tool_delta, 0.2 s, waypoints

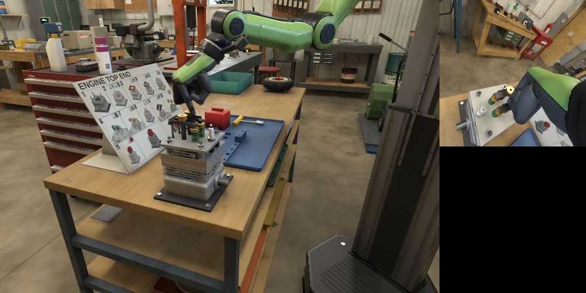R -71 204 655, 1 100 0, -94 0 -35, 0, tips 21 43 80, 18 44 123, 6 43 75, -10 40 66. Base. Camera 1240, 0 42 91, 100 1 0

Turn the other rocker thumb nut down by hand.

R503496500500500498500t500500501i498508502m500500500r500500500 B500500499
